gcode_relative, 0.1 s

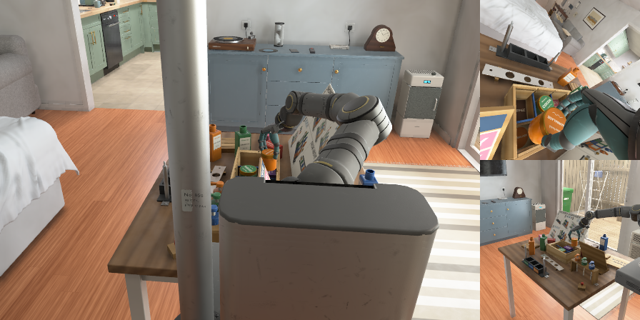R 629 61 162, 0 0 -100, 77 64 0, 44, tips 12 9 105, 18 66 105, 3 65 105. Base. Camera -500 57 692, 89 8 -44, 9 -100 1

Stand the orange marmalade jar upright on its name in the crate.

G91 G1 X-0.1 Y-0.2 Z-0.8 A0.0 B0.0 C0.0 S28.8
